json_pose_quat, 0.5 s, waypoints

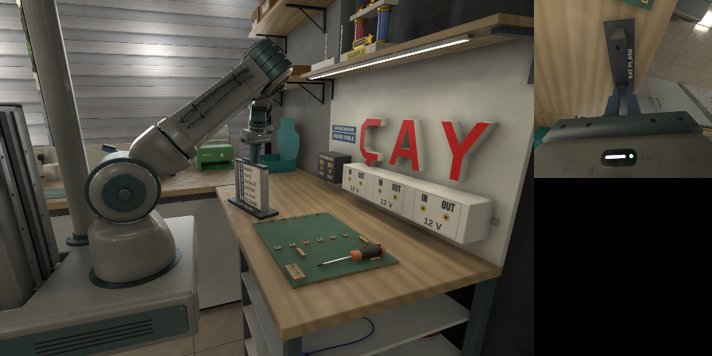R 408 476 1096, -7 19 -98, -94 -35 0, 11. Base. Camera 193 -513 1285, 25 93 -25, 96 -27 -2
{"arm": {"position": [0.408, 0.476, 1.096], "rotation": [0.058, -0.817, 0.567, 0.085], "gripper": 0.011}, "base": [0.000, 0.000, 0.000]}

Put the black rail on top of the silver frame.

{"arm": {"position": [0.409, 0.478, 1.099], "rotation": [0.057, -0.814, 0.572, 0.085], "gripper": 0.000}}
